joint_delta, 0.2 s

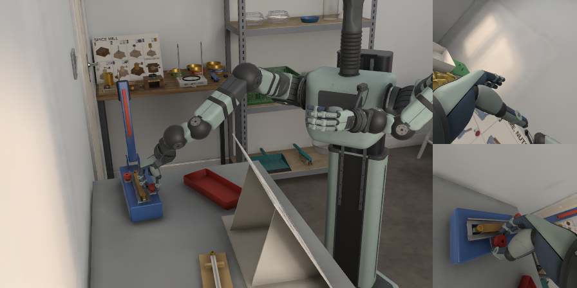R joints 117 -1 -15 64 35 -45 59, 596 -416 81, 0 -2 -100, -2 -100 2, 32, tips 12 17 104, 20 61 105, 5 62 106, -8 34 55. L joints 143 34 20 137 -60 50 0, 485 49 356, 37 -91 17, -92 -39 -10, 81, tips 13 10 103, 18 -89 104, 3 -89 105, -11 -90 102. Torso joints 666. Base. Camera 1606 510 755, -77 -52 -37, -54 84 -4

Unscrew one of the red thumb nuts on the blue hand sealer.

R497500499496499498499499t500500500i500500500m500499500r500500500 L499499500499500500501500
